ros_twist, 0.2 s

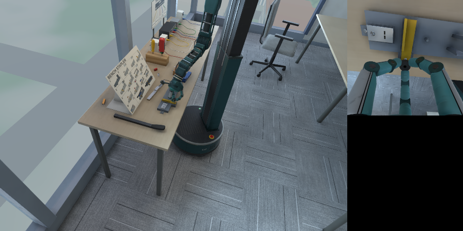R 339 258 64, 0 0 -100, -80 -60 0, 17, tips 0 -17 152, 15 8 153, -15 8 152. Base. Camera 635 1296 1024, -19 -66 -72, -98 21 7

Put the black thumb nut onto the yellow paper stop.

twist: {linear: {x: 0.002, y: 0.000, z: -0.003}, angular: {x: -0.01, y: 0.00, z: 0.03}}
gripper: {position: 0.002}
thumb: {thumb_x: 0.000, thumb_y: 0.000, thumb_z: 0.000}
index: {index_x: 0.000, index_y: 0.000, index_z: 0.000}
middle: {middle_x: 0.000, middle_y: 0.000, middle_z: 0.000}
cmd_vel: {linear: {x: 0.000, y: 0.000}, angular: {z: 0.00}}
